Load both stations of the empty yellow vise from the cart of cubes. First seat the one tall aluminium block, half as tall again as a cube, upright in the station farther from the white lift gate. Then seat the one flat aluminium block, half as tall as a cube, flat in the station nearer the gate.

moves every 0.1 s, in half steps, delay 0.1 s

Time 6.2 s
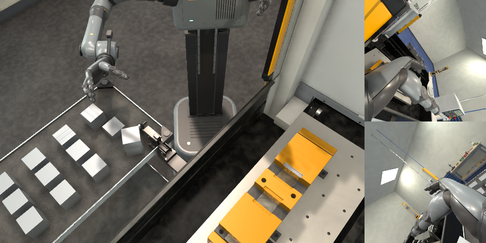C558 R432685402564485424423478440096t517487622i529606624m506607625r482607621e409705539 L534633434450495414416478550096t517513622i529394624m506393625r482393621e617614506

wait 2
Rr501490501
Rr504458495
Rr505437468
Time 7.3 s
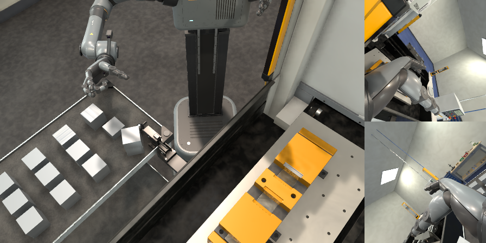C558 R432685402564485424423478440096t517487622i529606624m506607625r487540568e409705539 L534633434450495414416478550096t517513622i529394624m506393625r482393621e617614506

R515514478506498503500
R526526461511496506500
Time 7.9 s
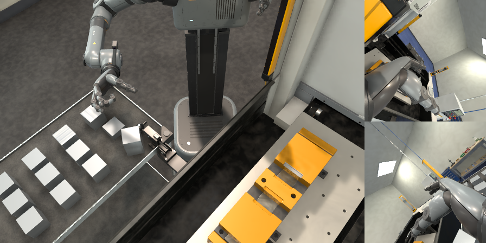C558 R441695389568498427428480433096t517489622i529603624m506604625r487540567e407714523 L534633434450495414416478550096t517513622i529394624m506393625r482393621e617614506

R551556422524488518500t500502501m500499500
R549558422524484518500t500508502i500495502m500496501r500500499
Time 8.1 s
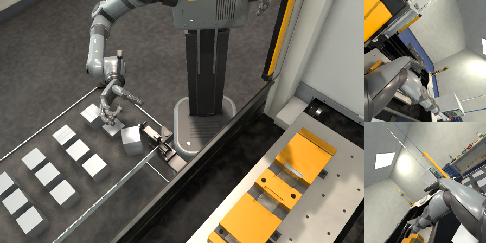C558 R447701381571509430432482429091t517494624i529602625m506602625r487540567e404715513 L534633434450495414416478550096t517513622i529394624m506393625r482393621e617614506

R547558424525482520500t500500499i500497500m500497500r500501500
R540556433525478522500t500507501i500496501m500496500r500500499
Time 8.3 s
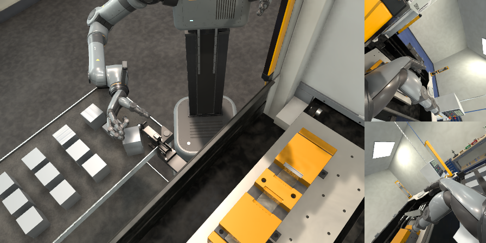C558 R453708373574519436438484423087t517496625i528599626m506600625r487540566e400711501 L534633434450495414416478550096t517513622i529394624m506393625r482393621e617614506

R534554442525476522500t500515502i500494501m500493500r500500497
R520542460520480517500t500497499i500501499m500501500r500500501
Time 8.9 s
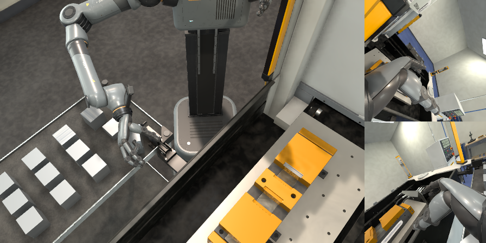C558 R460720361580542456456490411087t517495624i528598625m506599625r487540566e391681478 L534633434450495414416478550096t517513622i529394624m506393625r482393621e617614506

R499514492507492507500
R495512493507492507500
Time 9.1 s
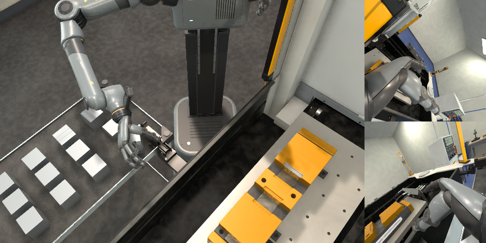C558 R461721361580544460460490409088t517495623i528599625m506599625r487540566e392672473 L534633434450495414416478550096t517513622i529394624m506393625r482393621e617614506

R494512499507488507500
R492510501505488509500
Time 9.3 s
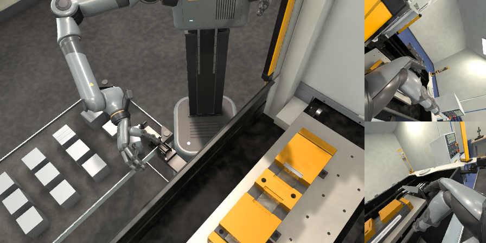C558 R460723360580547463463491408088t517495623i528599625m506599625r487540566e393664468 L534633434450495413416478550096t517513622i529394624m506393625r482393621e617614506

R492510501507488509500
R495514503507486509500
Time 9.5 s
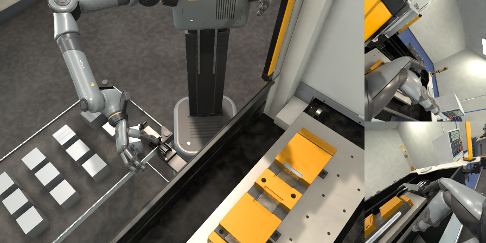C558 R459724360581550468467492406088t517495623i528599625m506599625r487540566e395658465 L534633434450495413416478550096t517513622i529394624m506393625r482393621e617614506

R486512510507480511500
R477514521510472516500
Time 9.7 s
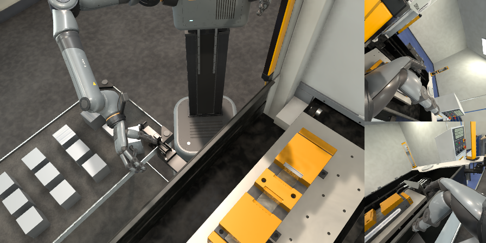C558 R458725361581553474473493404088t517495623i528599625m506599625r487540566e397654463 L534633434450495414416478550096t517513622i529394624m506393625r482393621e617614506

R463506533510468516500e525438483
R455502546508466513500e516450498
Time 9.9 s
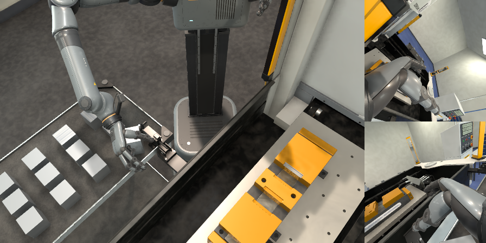C558 R455726363580558484485495401088t517495623i528599625m506599625r487540566e400647461 L534633434450495413416478550096t517513622i529394624m506393625r482393621e617614506

R445494561506464513500
R439492572505464511500
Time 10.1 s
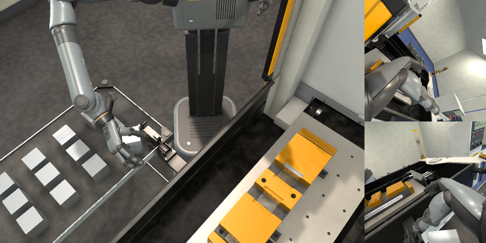C558 R450726369578562496497497400088t517495623i528599625m506599625r487540566e400643463 L535633434450495414416478550096t517513622i529394624m506393625r482393621e617614506

R441498572505466509500
R450508566503470507500
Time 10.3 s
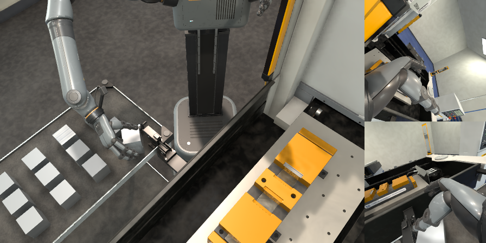C558 R443726378576565506510498401088t517495623i528599625m506599625r487540566e399641466 L534633434450495414416478550096t517513622i529394624m506393625r482393621e617614506

R474520543502480502500
R495530521
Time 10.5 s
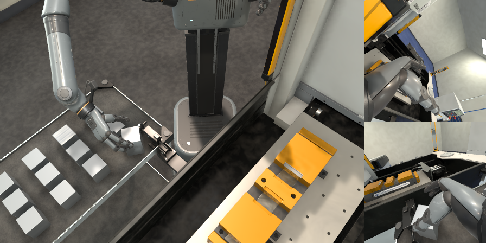C558 R438727384573567514520499402088t517494623i528599625m506599625r487540566e399640466 L534633434450495414416478550096t517513622i529394624m506393625r482393621e617614506

R505524507
hold
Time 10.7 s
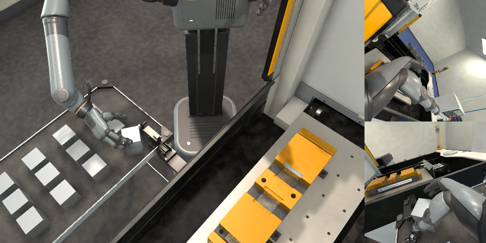C558 R438730386573567516522500402088t517495623i528599625m506599625r487540566e399642465 L534633434450495414416478550096t517513622i529394624m506393625r482393621e617614506

hold
hold
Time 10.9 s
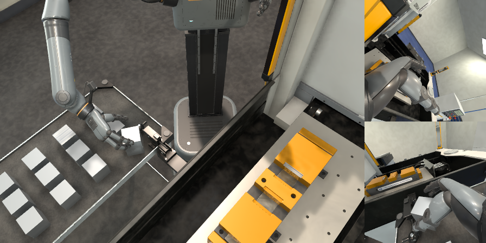C558 R438731386573567516522500402088t517495623i528599625m506599625r487540566e400642465 L534633434450495414416478550096t517513622i529394624m506393625r482393621e617614506

hold
R501510492500500502500
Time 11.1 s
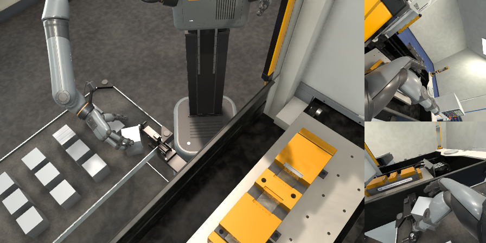C558 R438731386573567516522500402088t517495623i528599625m506599625r487540566e400642465 L534633434450495414416478550096t517513622i529394624m506393625r482393621e617614506

R500522484t500504500i500497500m500498500
R502534488t500505500i500495500m500495500
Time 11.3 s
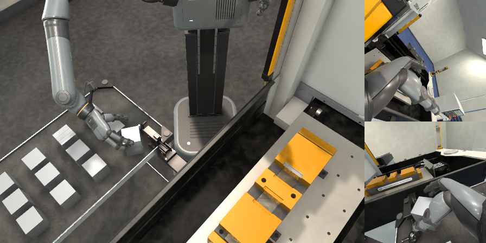C558 R438732385572567516522500402088t517495623i528599625m506599625r487540566e400643463 L534633434450495414416478550096t517513622i529394624m506393625r482393621e617614506

R507540497502502500500t500506500i500495500m500493500
R508536501t500505500i500495500m500495500
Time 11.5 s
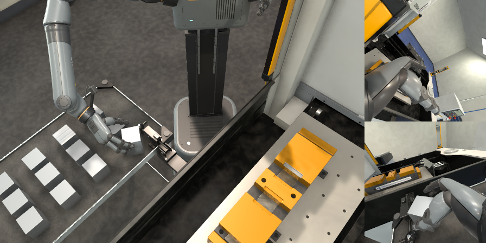C558 R438736384572567516522500402080t517499623i528595625m506596625r487540566e401645460 L534633434450495414416478550096t517513622i529394624m506393625r482393621e617614506

R506528501t500505500i500495500m500495500
R502516502i500499500m500499500
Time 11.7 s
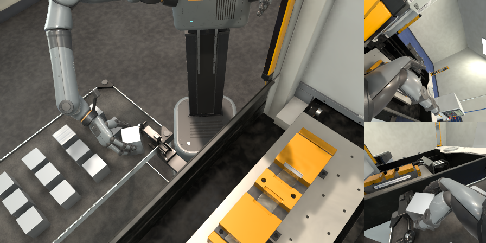C558 R439740384572567516521501402074t517502623i528592625m506593625r487540566e401647458 L534633434450495414416478550096t517513622i529394624m506393625r482393621e617614506

Rt500513500i500495500m500494499r500500498
Rt500503500i500499500m500499500r500500501
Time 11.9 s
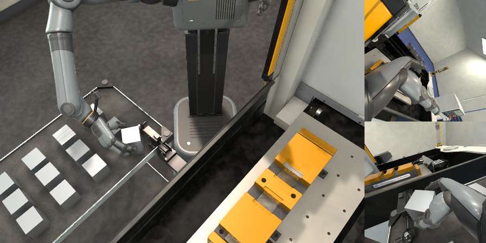C558 R439741384572567516521501402070t517504623i528591625m506591625r487540566e401647458 L534633434450495414416478550096t517513622i529394624m506393625r482393621e617614506

Rt500510500i500494500m500495500r500500499
Rt501517499i499490500m500491499r500500497
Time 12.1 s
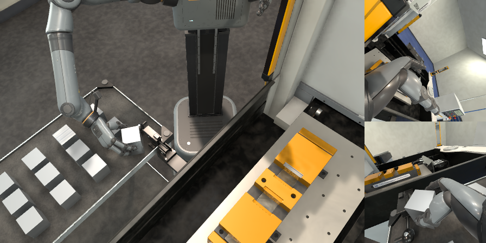C558 R439741384572567516521501402064t517509624i527588625m506589624r487540566e401647458 L534633434450495414416478550096t517513622i529394624m506393625r482393621e617614506

Rt502529496i499485499m500486498r500500497
Rt502529495i499485499m500486498r500500497
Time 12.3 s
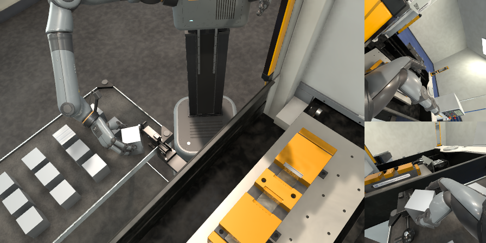C558 R439741384572567516521501402059t517511624i527586625m506586624r487540564e401647458 L534633434450495414416478550096t517513622i529394624m506393625r482393621e617614506

Rt502532493i499483498m500484497r500500497
Ri499483498m500484497
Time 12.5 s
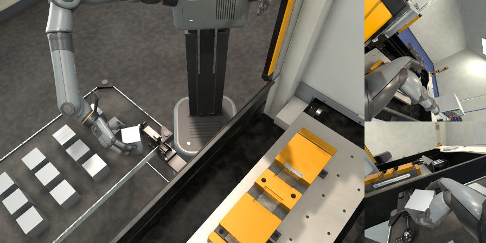C558 R439741384572567516521501402058t517511624i527586625m506586624r487540563e401647458 L534633434450495414416478550096t517513622i529394624m506393625r482393621e617614506

Rr500500497
Rr500500497
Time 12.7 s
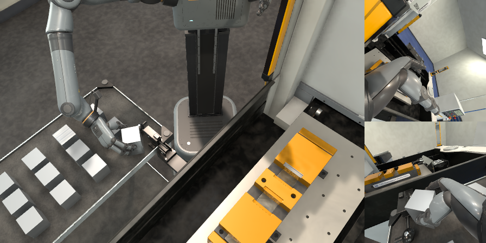C558 R439741384572567516521501402057t517511624i527585625m506586624r487540560e401647458 L534633434450495414416478550096t517513622i529394624m506393625r482393621e617614506

hold
R500498498
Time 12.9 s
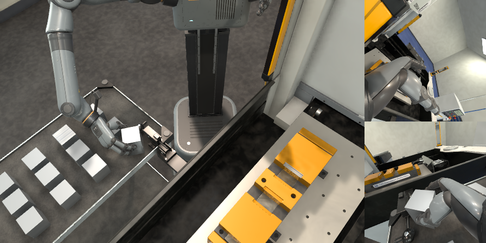C558 R439741384572567516521501402057t517511624i527585625m506585624r487540559e401647458 L534633434450495414416478550096t517513622i529394624m506393625r482393621e617614506

R500488498r500501499
R500472498
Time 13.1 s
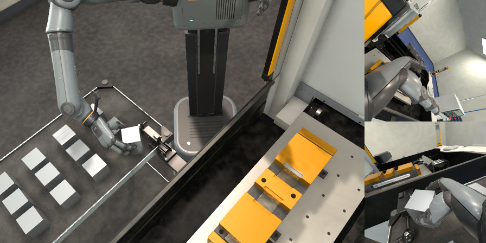C558 R439741384572567516521501402057t516511623i527585625m506585624r487540558e401647459 L534633434450495414416478550096t517513622i529394624m506393625r482393621e617614506

R503448496
R507428493498502500500t507532494r500501499
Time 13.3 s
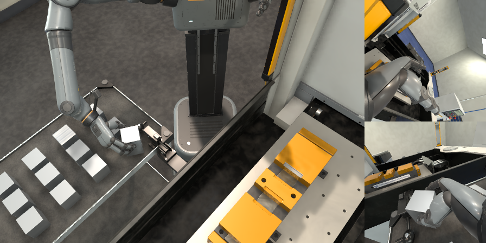C558 R439737383572567516521501402057t513511623i527585624m506586624r487541558e401644461 L534633433450495414416478550096t517513622i529394624m506393625r482393621e617614506

R518412474498510500500e505456521
R533412454500516500500
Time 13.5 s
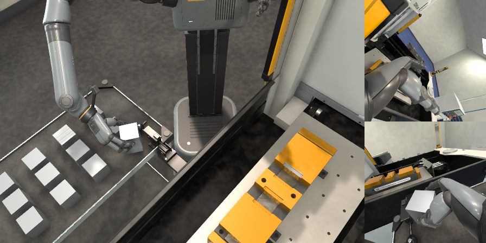C558 R441728381573567513517501402057t514511623i527585624m506586624r487542557e401640464 L534633434450495414416478550096t517513622i529394624m506393625r482393621e617614506

R548432434500522500500
R555458423500528500500
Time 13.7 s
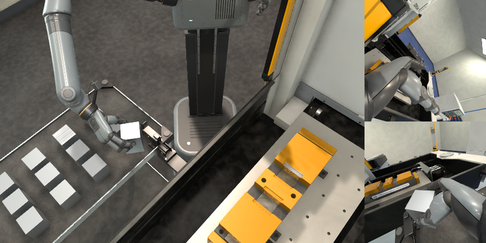C558 R446721374574567508510501400057t515511624i527585624m506586624r487542557e403635462 L534633434450495414416478550096t517513622i529394624m506393625r482393621e617614506

R562468418500530500500
R568472423498530500500
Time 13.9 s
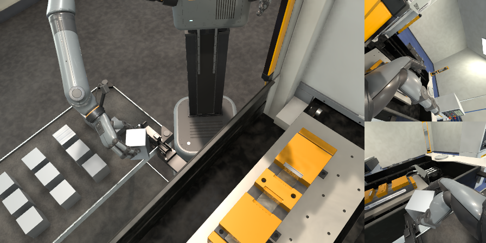C558 R453718365574567500499501400057t515511624i527585624m506586624r487542557e407633458 L534633434450495413416478550096t517513622i529394624m506393625r482393621e617614506

R576474432498530502500t507532493r500501500
R583476439498528502500
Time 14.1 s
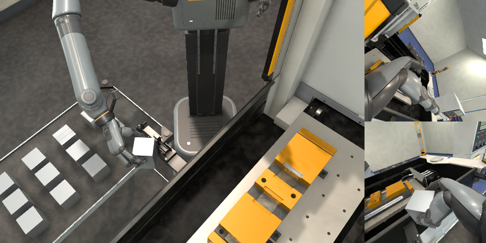C558 R461716357573567491488501401057t515511624i527585624m506586624r487542557e412631453 L534633433450495413416478550096t517513622i529394624m506393625r482393621e617614506

R589478444498526500500
R592482447498526500500
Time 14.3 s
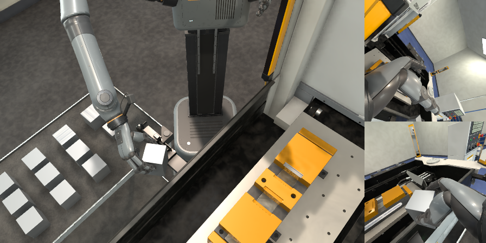C558 R470714351572567484478500402057t516511624i527585624m506585624r486543557e418630448 L534633434450495413416478550096t517513622i529394624m506393625r482393621e617614506

R594486451498526500500
R597488455498526502500
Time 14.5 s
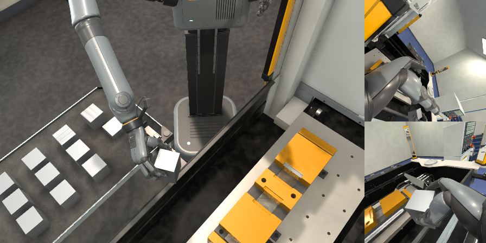C558 R481713345571567477469500405057t516511624i527585624m506585624r486543557e425629442 L534633434450495413416478550096t517513622i529394624m506393625r482393621e617614506

R600490462500524502500e571504454
R604488466498522500500e577506456
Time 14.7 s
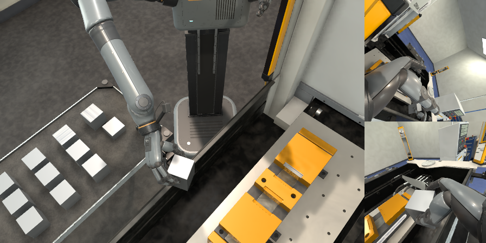C558 R491713340568567471460500408057t517511624i527585624m506585624r486543557e433629437 L534633433450495413416478550096t517513622i529394624m506393625r482393621e617614506

R603492472498520500500
R605492475498518500500
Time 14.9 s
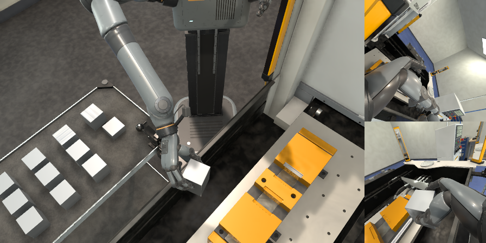C558 R503712337566567466454500411057t517511624i527585624m506585624r486543557e442630433 L534633434450495413416478550096t517513622i529394624m506393625r482393621e617614506

R604496476498518500500
R606496479498518502500
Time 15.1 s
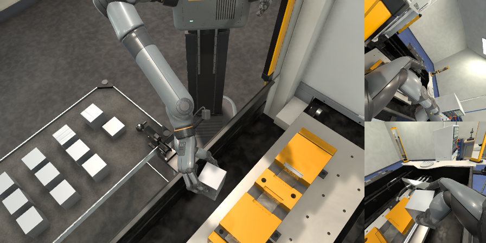C558 R514713334564567461448500415057t517511624i527585624m506585624r486543557e452632430 L534633434450495413416478550096t517513622i529394624m506393625r482393621e617614506

R605496483498518502500
R607496485498518500500
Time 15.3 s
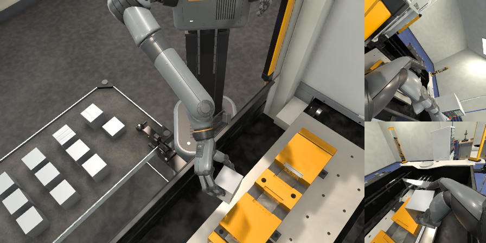C558 R526713331560567457442500418057t517511624i527585624m506585624r486543557e462635427 L534633433450495413416478550096t517513622i529394624m506393625r482393621e617614506

R607500489498516500500
R606502491498514500500
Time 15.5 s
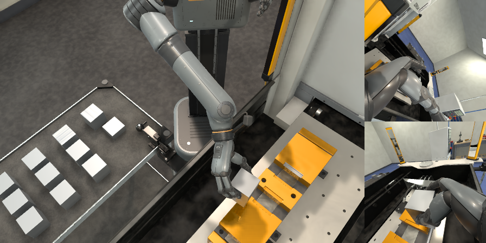C558 R537714330557567454437500422057t517511624i527585624m506585624r486543557e471640426 L534633434450495413416478550096t517513622i529394624m506393625r482393621e617614506

R592514493498512500500
R572524494498510500500
